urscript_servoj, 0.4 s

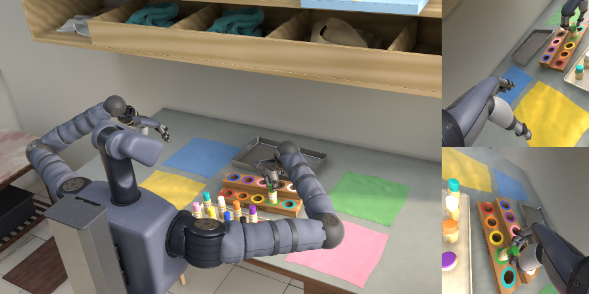R joints 74 48 -65 99 83 -67 -2, 570 -159 95, 0 0 -100, 64 77 0, 15, tips 15 33 124, 24 62 125, 6 63 125, -10 42 56, -22 42 51. L joints 92 70 -63 121 86 -83 32, 470 260 222, 0 0 -100, -94 34 0, 96, tips 15 12 123, 21 -106 124, 4 -106 125, -13 -107 122, -28 -104 102. Torso joints 573. Base. Camera -686 -818 1128, 71 48 -52, 51 -85 -10
servoj([1.2894, 0.8386, -1.1312, 1.7354, 1.4417, -1.1778, -0.0379]) # right
rq_move(216) # right
set_thumb([0.015, 0.033, 0.124]) # right
set_index([0.024, 0.062, 0.125]) # right
set_middle([0.006, 0.063, 0.125]) # right
set_ring([-0.010, 0.042, 0.056]) # right
set_little([-0.022, 0.042, 0.051]) # right
servoj([1.5995, 1.2217, -1.0960, 2.1149, 1.5041, -1.4415, 0.5550]) # left
rq_move(0) # left
set_thumb([0.015, 0.012, 0.123]) # left
set_index([0.021, -0.106, 0.124]) # left
set_middle([0.004, -0.106, 0.125]) # left
set_ring([-0.013, -0.107, 0.122]) # left
set_little([-0.028, -0.104, 0.102]) # left
set_torso([0.573])
set_base([0.000, 0.000, 0.0000])

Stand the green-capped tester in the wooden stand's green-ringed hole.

servoj([1.2719, 0.8405, -1.1354, 1.7355, 1.4313, -1.1621, -0.0424]) # right
rq_move(255) # right
set_thumb([0.016, 0.044, 0.120]) # right
set_index([0.023, 0.055, 0.123]) # right
set_middle([0.006, 0.056, 0.122]) # right
set_ring([-0.011, 0.042, 0.056]) # right
